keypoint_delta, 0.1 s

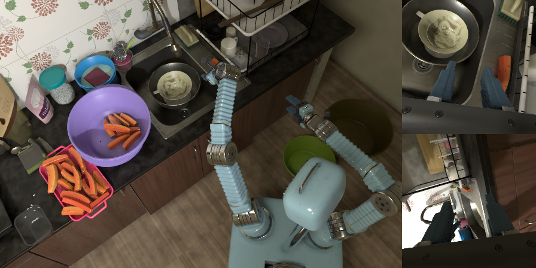R 311 1259 825, -44 36 83, 16 93 -32, 50. L -39 1257 1000, -40 71 58, 70 -17 69, 40. Camera 1370, -5 88 48, 100 6 0

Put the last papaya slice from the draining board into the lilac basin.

R500500500 L530518533512499505509501510
